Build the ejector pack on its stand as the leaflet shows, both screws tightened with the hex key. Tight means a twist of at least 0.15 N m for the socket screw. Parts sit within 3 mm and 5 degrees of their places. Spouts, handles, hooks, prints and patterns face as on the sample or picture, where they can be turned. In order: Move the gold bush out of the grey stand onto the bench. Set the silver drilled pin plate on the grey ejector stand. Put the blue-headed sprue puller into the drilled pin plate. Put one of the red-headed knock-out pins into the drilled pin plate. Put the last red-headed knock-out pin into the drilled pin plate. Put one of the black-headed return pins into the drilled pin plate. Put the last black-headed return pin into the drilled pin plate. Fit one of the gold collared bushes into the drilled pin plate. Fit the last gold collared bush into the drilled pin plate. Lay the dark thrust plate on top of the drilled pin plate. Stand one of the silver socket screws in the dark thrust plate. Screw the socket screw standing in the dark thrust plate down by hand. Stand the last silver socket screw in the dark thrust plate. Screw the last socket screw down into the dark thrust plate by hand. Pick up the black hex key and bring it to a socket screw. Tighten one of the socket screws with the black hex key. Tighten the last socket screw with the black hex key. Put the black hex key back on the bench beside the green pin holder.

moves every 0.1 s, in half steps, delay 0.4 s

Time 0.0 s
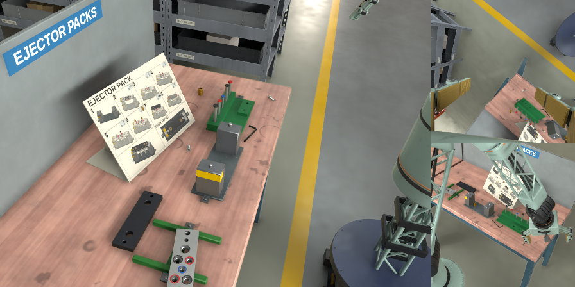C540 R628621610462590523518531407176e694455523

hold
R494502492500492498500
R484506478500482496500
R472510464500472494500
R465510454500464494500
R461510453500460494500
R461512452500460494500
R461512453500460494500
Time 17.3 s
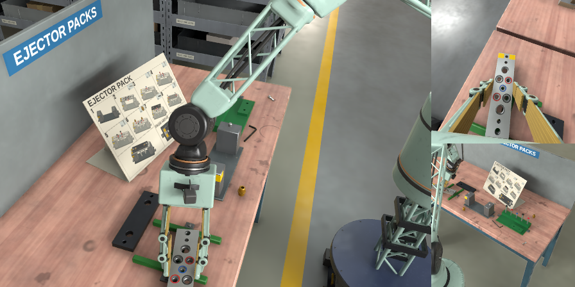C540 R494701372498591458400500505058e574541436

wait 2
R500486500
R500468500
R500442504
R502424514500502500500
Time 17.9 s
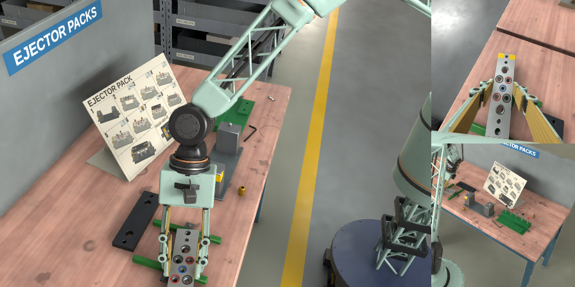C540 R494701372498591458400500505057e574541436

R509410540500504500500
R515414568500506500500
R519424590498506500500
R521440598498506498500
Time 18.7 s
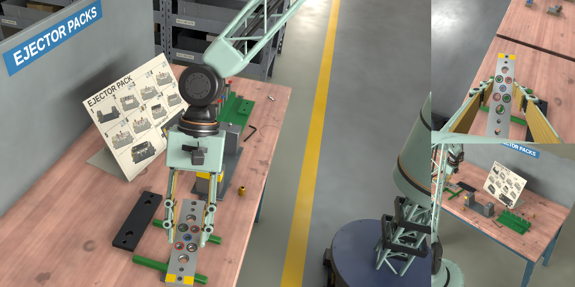C540 R497682384494591458400498509057e582523445

R523468606502506498500
R525470608502506498500
R525474608500506498500
R525478610500506498500
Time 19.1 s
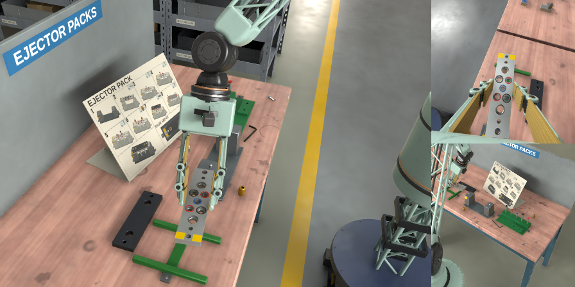C540 R501674405493590458401499514057e587512458

R525480610502506498500
R525484610502506498500
R525490610502506498500
R525498610502506498500
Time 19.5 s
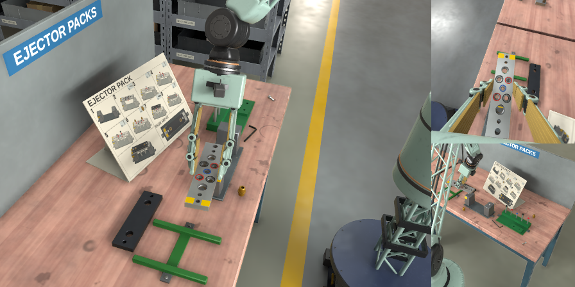C540 R506669426491590458402499519057e591504471

R523510602502506498500
R521518592502506498500
R515526566502506498500
R508526538
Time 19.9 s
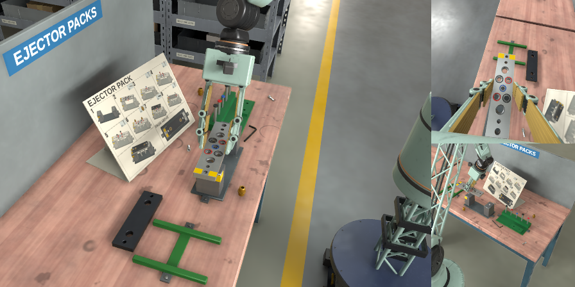C540 R511667448489590458403499523057e595499485

R504516514
R502502504
hold
hold
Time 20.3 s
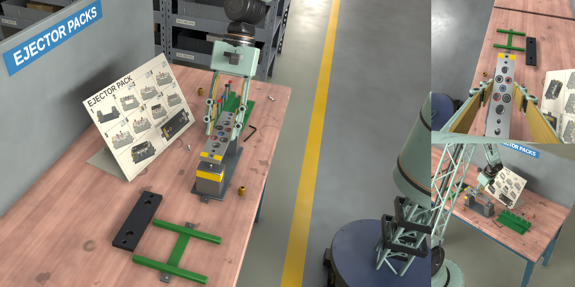C540 R515671466488590459404500528057e595499496

hold
R500504502498500500500
R498512504498502502500
R498516504
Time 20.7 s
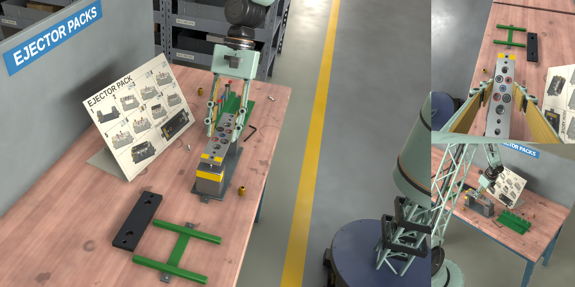C540 R516674468489591460404500528057e594501496

R502510504498500500500
R502506502
R500508502
R500508502
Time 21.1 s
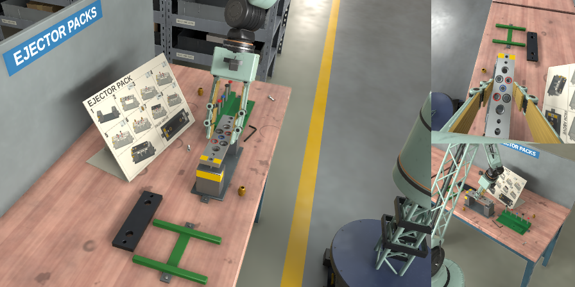C540 R515676468488591459404500528057e593502497

R500506502
hold
hold
hold
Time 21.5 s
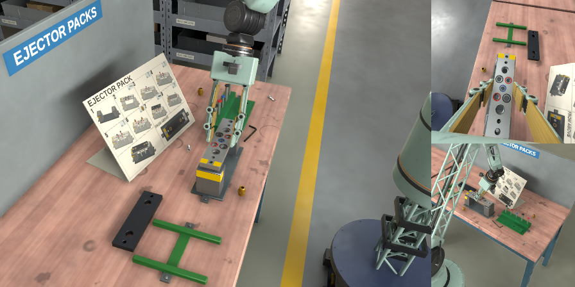C540 R516679468488590459404500528057e591504498

hold
hold
R500502500502500500515
hold
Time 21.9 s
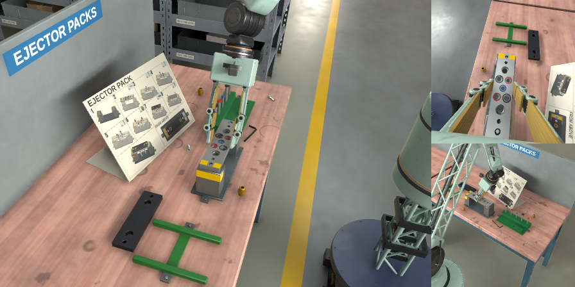C540 R516680468488590458404500528057e590505498

hold
hold
hold
hold
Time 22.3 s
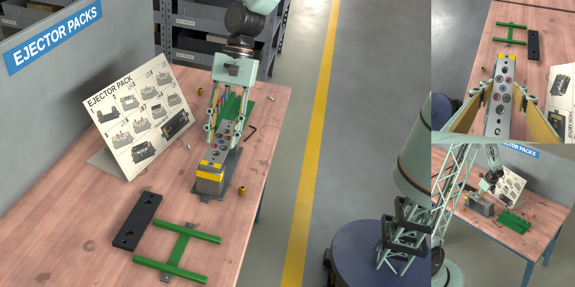C540 R516680468487590459404499528059e590505498

hold
R500484500
R500466504500504500460
R500458524500516498460
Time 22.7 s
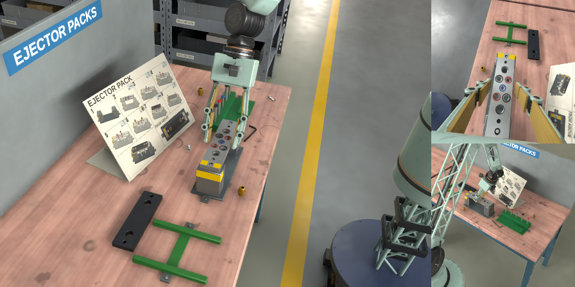C540 R516680469487590459404499528073e590505497

R501464544502528498460
R501476562502536498460
R503486566502538498500
R501496570502538498500
R501498570504538498500
